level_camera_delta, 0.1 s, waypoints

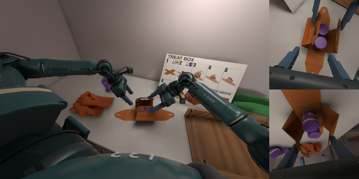R 88 407 339, -68 74 0, 0 0 -100, 80. L -22 387 366, 52 85 -4, 0 -5 -100, 74. Base. Camera 512, 0 67 74, 100 0 0

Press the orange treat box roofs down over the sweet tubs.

R500501500500500500490 L491520484495500503518 B500500500
